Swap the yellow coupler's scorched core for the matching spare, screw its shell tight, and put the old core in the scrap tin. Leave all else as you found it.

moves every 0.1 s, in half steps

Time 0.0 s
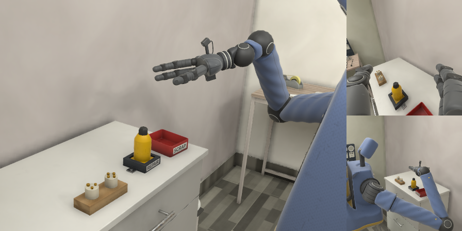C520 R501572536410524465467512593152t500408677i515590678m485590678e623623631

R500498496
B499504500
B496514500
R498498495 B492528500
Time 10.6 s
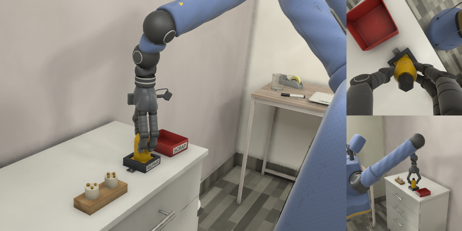C520 R484619515500600500542500409042t500468676i515532678m485532678e576488556

R499498497500402500500e500478480
R502496496501400498500
R500496496501398498500e497476477
R500496496500398500500
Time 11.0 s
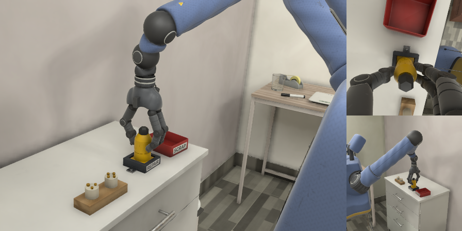C520 R484619515500600500592500462042t500468676i515532678m485532678e576483551

R502498496500398500500e498476475
R502496496500398500500
R502496496501398498500
R501498498501400498500e495478472
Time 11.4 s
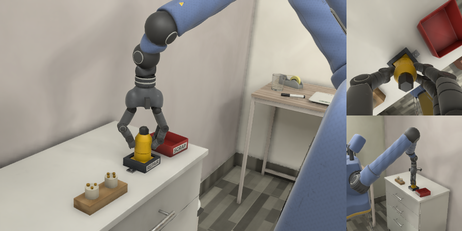C520 R484619515500600500594500535042t500468676i515532678m485532678e576478545

R501496498501398498500
R502496496500398500500
R501496498500398500500e496476470
R503496499501400498500
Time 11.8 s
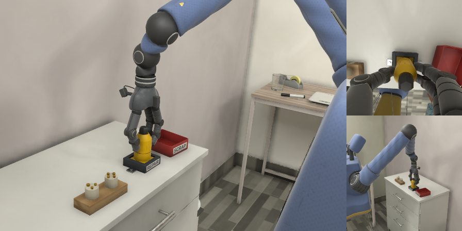C520 R484619514500600499544501590042t500468676i515532678m485532678e576472539

R502496496503402499500t500522493i500482495m500482495
R501496498502418501500t500508498i500494499m500494499e499502502
R503496499500442500500t500499500i500501500m500501500e501524531
R502498501501470498500t500498500i500502500m500502500e499524530
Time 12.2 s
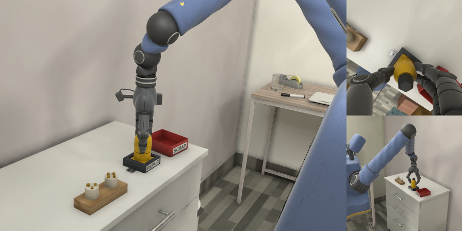C520 R484619514500600500493500600045t500466676i515533678m485533678e576472538

R500498500501490498500t500497500i500503500m500503500
R500498496t500497500i500504500m500504500
Rt500495500i500505500m500504500
hold
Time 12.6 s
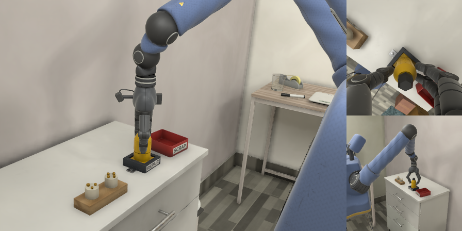C520 R484619514500600500491500600053t500461676i515537678m485537678e576473539

Rm500502500
R499498497500516500500e502524529
R500498496500538500500e503540547
R501500498502566501500
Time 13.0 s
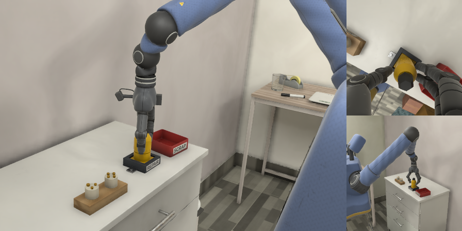C520 R484619515500600500511500599056t500460676i515539678m485538678e576477544

R499498497502588501500
R498496495499598502500
R499498497499602502500e500528529
R500498500500602500500
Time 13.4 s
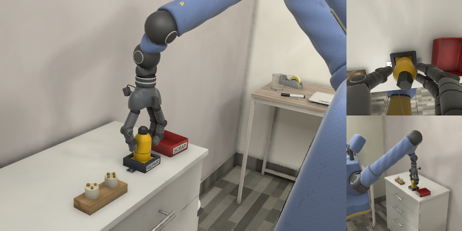C520 R484619515500600500567501574057t500460676i515539678m485539678e577483550

R499498497500600500500
R498498499502600501500e495530524
R500498500502602501500
R501498498500602500500e497526521
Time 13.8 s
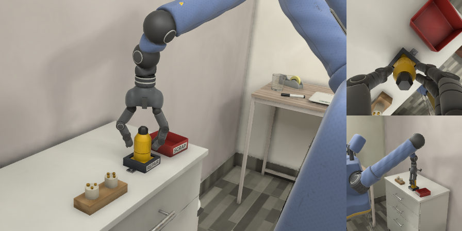C520 R484619515500600500600500499057t500460676i515539678m485539678e576488555

R501498498500600500500
R499498497500600500500
R499498497500600500500e497528521
R501498498502600501500
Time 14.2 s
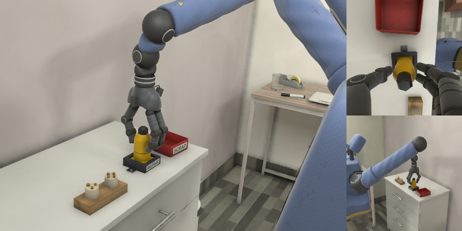C520 R484619515500600500573500431057t500460676i515539678m485539678e576494560

R503498497502596501500e499522517
R502498496499592502500e500520515
R501498498500590500500e499508506
R501498498500592500500e498510505
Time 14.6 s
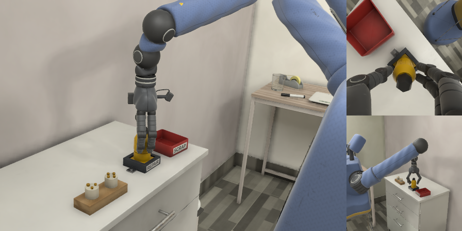C520 R484619515500600500521500402057t500460676i515539678m485539678e576497562

R502498496502596501500
R502498496500596500500e499524517
R502498496500596500500
R502498496499596502500e500524515
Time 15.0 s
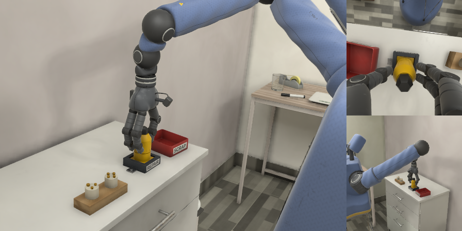C520 R484619515500600500445500417057t500460676i515539678m485539678e575500564

R502498496501596503500
R502498496500598500500
R500498496500598500500e494524513
R499500497500596500500t500502500i500497500m500498500
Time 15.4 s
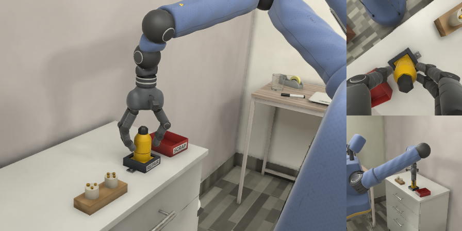C520 R485619515500600500403500474057t500460676i515539678m485539678e575505567

R500496496502582501500t500505500i500495500m500495500e500494496
R502498496500560500500i500495500e504476486
R500496496500534500500t500505500i500494500m500495500
R501498498500512500500t500505500i500494500m500501500
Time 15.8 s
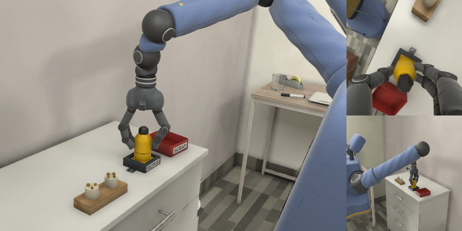C520 R485619515500600500401500512046t500465677i515533678m485534678e575503566

Rt500505500i500494500m500501500
R501498498500496500500t500503499i500497499m500497499
R501498498500482500500t500514496i500489497m500488498
R501498498500462500500t500524492i500480494m500480495
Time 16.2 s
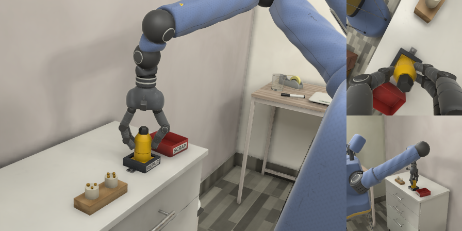C520 R485619515500600500400500503043t500467676i515532678m485533678e575503566

R500496500500436500500t500529489i500476492m500478493e503486493
R500496500500414500500t500529489i500476492m500477493
R501496498501406498500e501480487
R499498497501404498500
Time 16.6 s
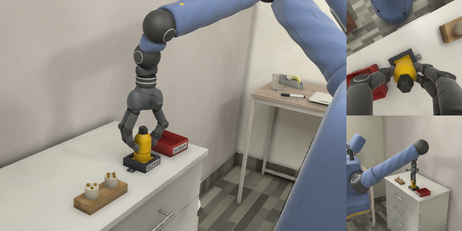C520 R485619515500600500417500444041t500468676i515531678m485532678e576499564

R498496499500404500500e501482487
R500496500500406500500e502494496
R499496497500410500500
R499498497501408498500
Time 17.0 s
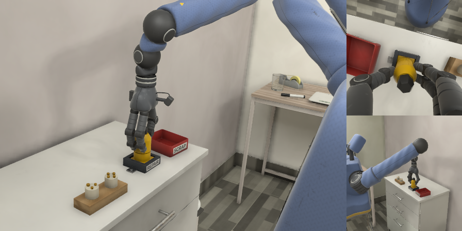C520 R484619515500600499471499404041t500468676i515531678m485532678e576496562

R499496497503404499500e499480484
R499496497502402501500
R499496497500404500500e501478483
R499498497501404498500
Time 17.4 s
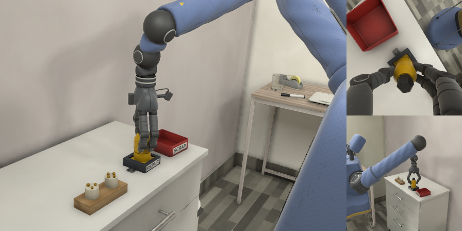C520 R484619515500600500541500409041t500468676i515531678m485532678e576492558

R497496497501400498500
R499496497500400500500e500478480
R500496496500398500500
R500496496500398500500
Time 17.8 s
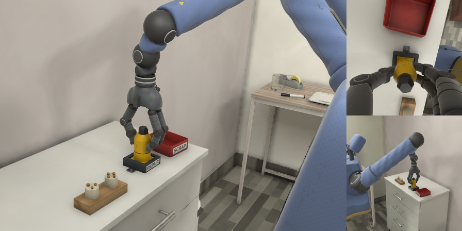C520 R484618515500600500592500461041t500468676i515531678m485532678e576486554

R500498496501398498500e498478479
R501498498501398498500
R500496496500400500500e498476475
R502496496500400500500
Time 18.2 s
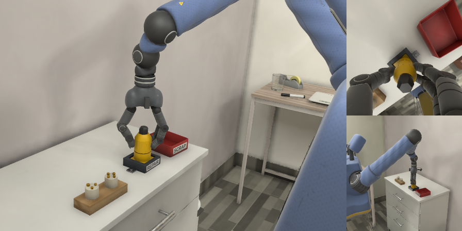C520 R484619515500600500594500534041t500468676i515531678m485532678e576481549

R502496496501398498500
R502498496501398498500e496478474
R501496498501398498500
R503496497500398500500e498476471
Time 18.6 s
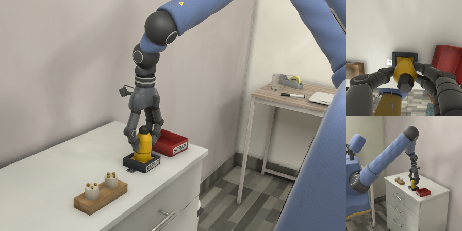C520 R484619514500600500545500589041t500468676i515531678m485532678e576476543

R503496499500400500500t500523492i500481494m500482495
R503496499501418498500t500509498i500493499m500493499e498500499
R501498498501440498500t500499500i500501500m500501500e498526528
R501498498500466500500t500498500i500502500m500502500e499526530
